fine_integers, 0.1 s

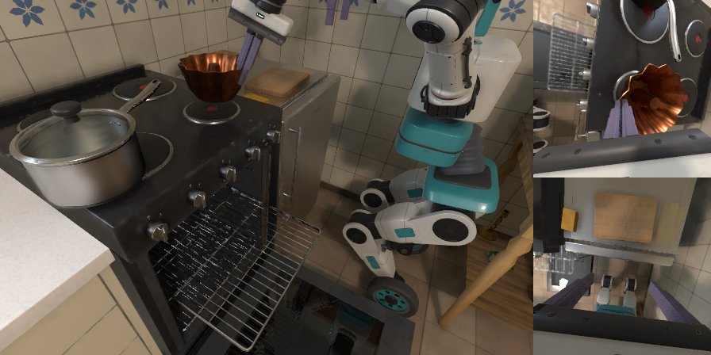R 441 11 1105, 0 0 -100, 0 -100 0, 128. L 511 465 1018, 36 12 -93, 88 29 38, 3. Camera 102 1008 1246, 40 -67 -63, -85 -53 3
44142,1133,110464,-31407,-2,23,12800,51060,46523,101761,16899,23302,4562,255

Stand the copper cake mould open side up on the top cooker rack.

44038,1140,110538,-31408,1,-9,12800,46414,48094,102462,17054,23118,4475,20
